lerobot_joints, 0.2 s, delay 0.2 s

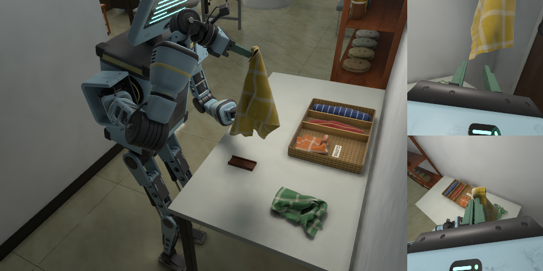R joints 111 35 -42 108 81 -89 31, 462 -110 1422, 64 55 -53, 65 -76 1, 2. L joints 13 15 -26 115 98 -18 -79, 441 18 1042, 62 -74 27, -77 -64 -1, 37. Torso joints 497. Base. Camera 809 -987 1825, -41 69 -60, 88 46 -7
{"right_j1.pos": 110.6, "right_j2.pos": 35.2, "right_j3.pos": -41.7, "right_j4.pos": 108.2, "right_j5.pos": 81.1, "right_j6.pos": -89.4, "right_j7.pos": 31.1, "right_grip.pos": 2, "left_j1.pos": 13.3, "left_j2.pos": 14.7, "left_j3.pos": -26.4, "left_j4.pos": 115.2, "left_j5.pos": 97.7, "left_j6.pos": -17.9, "left_j7.pos": -78.9, "left_grip.pos": 33, "t1.pos": 496.9, "forward.pos": 0.0, "left.pos": 0.0, "turn_left.pos": 0.0}

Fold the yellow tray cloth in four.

{"right_j1.pos": 110.6, "right_j2.pos": 35.2, "right_j3.pos": -41.7, "right_j4.pos": 108.2, "right_j5.pos": 81.1, "right_j6.pos": -89.4, "right_j7.pos": 31.1, "right_grip.pos": 4, "left_j1.pos": 20.2, "left_j2.pos": 12.5, "left_j3.pos": -29.4, "left_j4.pos": 110.1, "left_j5.pos": 92.9, "left_j6.pos": -15.9, "left_j7.pos": -73.3, "left_grip.pos": 34, "t1.pos": 496.9, "forward.pos": 0.0, "left.pos": 0.2, "turn_left.pos": 0.0}
